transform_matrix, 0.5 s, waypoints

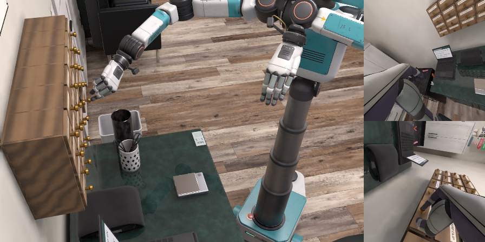R 608 -581 377, 62 -61 -50, 70 71 0, 8, tips 15 28 122, 15 66 123, 6 37 87, -9 32 78, -18 32 70. L 451 -2 537, 0 0 -100, -100 0 0, 93, tips 15 10 122, 21 -103 119, 4 -105 123, -13 -106 119, -28 -101 98. Camera 1315 234 1178, -63 -40 -67, -53 85 0
right matrix: -0.357 0.702 0.616 0.608 0.352 0.712 -0.608 -0.581 -0.865 0.000 -0.502 0.377; gripper: 0.008; thumb: 0.015 0.028 0.122; index: 0.015 0.066 0.123; middle: 0.006 0.037 0.087; ring: -0.009 0.032 0.078; little: -0.018 0.032 0.070
left matrix: 0.002 -1.000 0.000 0.451 -1.000 -0.002 0.000 -0.002 0.000 0.000 -1.000 0.537; gripper: 0.093; thumb: 0.015 0.010 0.122; index: 0.021 -0.103 0.119; middle: 0.004 -0.105 0.123; ring: -0.013 -0.106 0.119; little: -0.028 -0.101 0.098

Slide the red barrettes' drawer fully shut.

right matrix: -0.355 0.705 0.614 0.613 0.352 0.709 -0.611 -0.588 -0.866 -0.001 -0.500 0.377; index: 0.014 0.066 0.123
left matrix: 0.001 -1.000 -0.001 0.451 -1.000 -0.001 0.000 -0.002 0.000 0.001 -1.000 0.537
